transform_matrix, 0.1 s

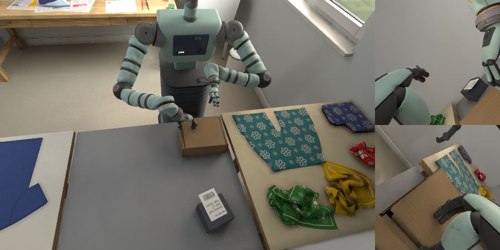R 479 -73 890, 9 0 -100, 2 100 0, 50, tips 13 8 104, 18 71 105, 4 71 105. L 424 65 974, 67 -8 -74, -74 9 -67, 81, tips 13 31 88, 17 -110 89, 3 -111 91. Base. Camera 1049 -219 1704, -58 15 -80, 17 98 6
right matrix: -0.996 0.018 0.085 0.479 0.018 1.000 0.001 -0.073 -0.085 0.003 -0.996 0.890; gripper: 0.050; thumb: 0.013 0.008 0.104; index: 0.018 0.071 0.105; middle: 0.004 0.071 0.105
left matrix: -0.119 -0.737 0.665 0.424 -0.993 0.091 -0.076 0.065 -0.004 -0.670 -0.743 0.974; gripper: 0.081; thumb: 0.013 0.031 0.088; index: 0.017 -0.110 0.089; middle: 0.003 -0.111 0.091
base: 0.000 0.000 0.000

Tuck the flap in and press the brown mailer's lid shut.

right matrix: -0.996 0.017 0.085 0.479 0.017 1.000 -0.002 -0.072 -0.085 0.000 -0.996 0.884
left matrix: -0.119 -0.737 0.666 0.424 -0.993 0.091 -0.076 0.065 -0.004 -0.670 -0.742 0.974
